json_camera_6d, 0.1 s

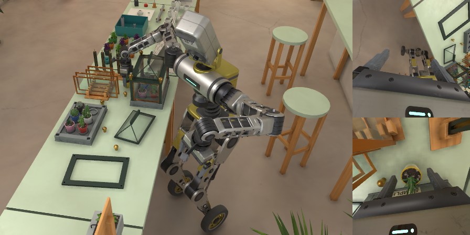R -316 -234 2183, -4 75 66, 14 -65 75, 80. L 55 160 1240, -19 59 79, -58 -71 40, 110. Base. Camera 1315, 4 -75 -66
{"right": {"position": [-0.316, -0.234, 2.183], "rotation": [-0.990, -0.118, 0.081, 0.139, -0.646, 0.750], "gripper": 0.080}, "left": {"position": [0.055, 0.160, 1.240], "rotation": [-0.794, 0.378, -0.476, -0.578, -0.714, 0.395], "gripper": 0.110}, "base": [0.000, 0.000, 0.000]}

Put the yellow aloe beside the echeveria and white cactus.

{"right": {"position": [-0.316, -0.235, 2.182], "rotation": [-0.990, -0.119, 0.080, 0.139, -0.647, 0.750], "gripper": 0.040}, "left": {"position": [0.055, 0.160, 1.240], "rotation": [-0.793, 0.379, -0.476, -0.578, -0.714, 0.395], "gripper": 0.110}, "base": [0.000, 0.000, 0.000]}
